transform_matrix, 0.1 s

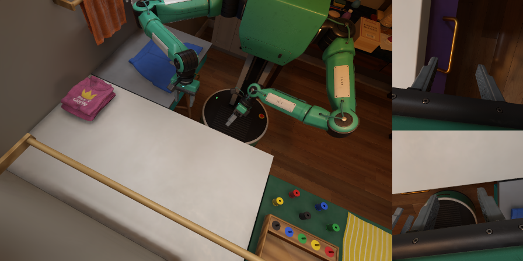R 559 -244 941, 11 5 -99, 1 -100 -5, 60. L 449 -24 774, 54 -28 -79, -82 1 -57, 60. Base. Camera 1071 -24 1664, -48 -13 -87, -41 91 9
right matrix: 0.994 0.013 0.108 0.559 0.007 -0.999 0.054 -0.244 0.109 -0.053 -0.993 0.941; gripper: 0.060
left matrix: -0.169 -0.824 0.541 0.449 -0.959 0.010 -0.284 -0.024 0.228 -0.566 -0.792 0.774; gripper: 0.060
base: 0.000 0.000 0.000

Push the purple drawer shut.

right matrix: 0.994 0.013 0.109 0.559 0.007 -0.999 0.053 -0.244 0.109 -0.052 -0.993 0.941
left matrix: -0.158 -0.840 0.519 0.429 -0.961 0.011 -0.275 -0.010 0.226 -0.542 -0.809 0.799
